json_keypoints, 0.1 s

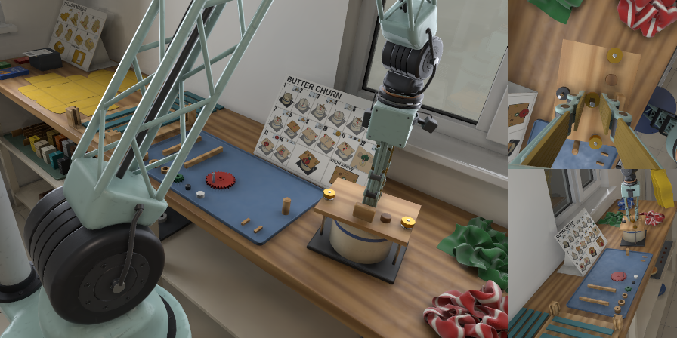R 660 -125 171, 0 0 -100, -97 -23 0, 30. Base. Camera -148 -395 716, 67 53 -53, 65 -76 7
{"arm": {"points": [660.3, -124.7, 290.9, 684.2, -118.6, 170.8, 635.5, -130.4, 171.0]}, "base": [0.0, 0.0, 0.000]}

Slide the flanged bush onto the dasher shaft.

{"arm": {"points": [660.0, -124.7, 283.4, 669.7, -122.2, 163.4, 650.0, -126.9, 163.4]}, "base": [0.0, -0.1, 0.000]}
